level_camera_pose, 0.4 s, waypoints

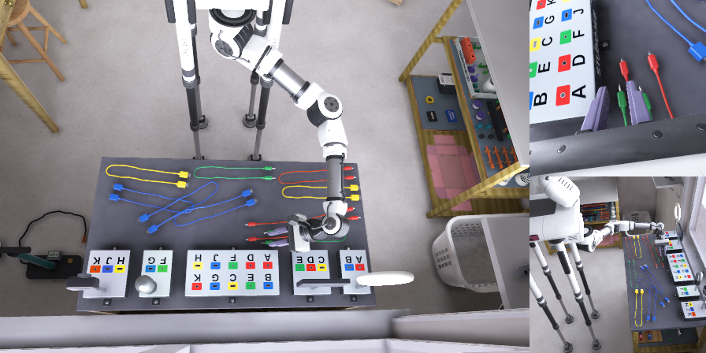R 144 1142 266, -74 67 -4, -6 1 100, 25. Base. Camera 1980, 9 92 39, 99 -10 0
R536786317426567496494501600025 B500500500

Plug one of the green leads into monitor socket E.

R536793317426567496495501600025
